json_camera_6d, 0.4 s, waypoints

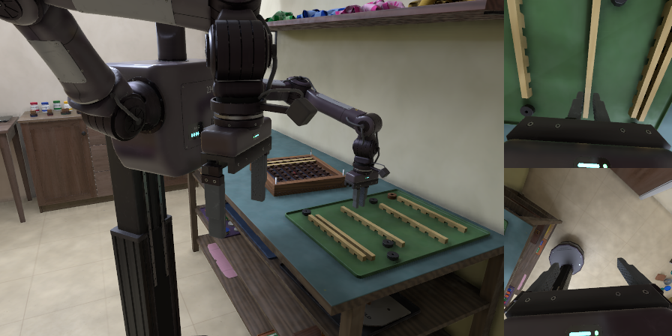R -17 56 493, 0 94 34, -44 30 -85, 110. L 378 126 1253, 0 94 34, -89 15 -42, 18. Base. Camera 608, 0 -94 -34
{"right": {"position": [-0.017, 0.056, 0.493], "rotation": [0.900, 0.149, -0.411, -0.437, 0.304, -0.847], "gripper": 0.110}, "left": {"position": [0.378, 0.126, 1.253], "rotation": [0.450, 0.303, -0.840, -0.893, 0.150, -0.425], "gripper": 0.018}, "base": [0.000, 0.000, 0.000]}

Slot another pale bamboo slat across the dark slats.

{"right": {"position": [-0.016, 0.057, 0.493], "rotation": [0.900, 0.150, -0.410, -0.437, 0.303, -0.847], "gripper": 0.110}, "left": {"position": [0.378, 0.161, 1.266], "rotation": [0.448, 0.304, -0.841, -0.894, 0.148, -0.423], "gripper": 0.018}, "base": [0.000, 0.000, 0.000]}
